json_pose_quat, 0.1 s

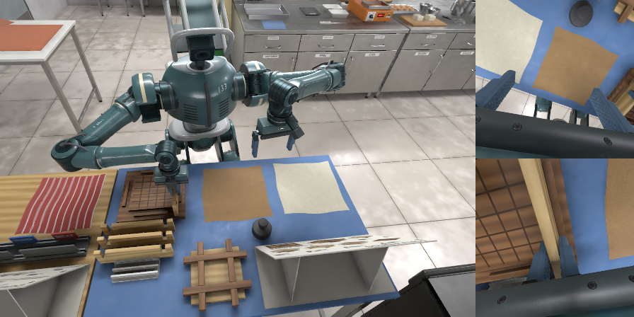R 336 -176 71, -1 0 -100, 17 98 0, 14. L 415 148 283, 0 0 -100, 0 -100 0, 110. Base. Camera 944 -158 862, -65 23 -72, 30 95 4
{"right": {"position": [0.336, -0.176, 0.071], "rotation": [0.003, -0.088, -0.996, -0.001], "gripper": 0.014}, "left": {"position": [0.415, 0.148, 0.283], "rotation": [0.000, 1.000, 0.000, 0.000], "gripper": 0.110}, "base": [0.000, 0.000, 0.000]}

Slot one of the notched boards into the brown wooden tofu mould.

{"right": {"rotation": [0.004, -0.087, -0.996, -0.001], "gripper": 0.029}}
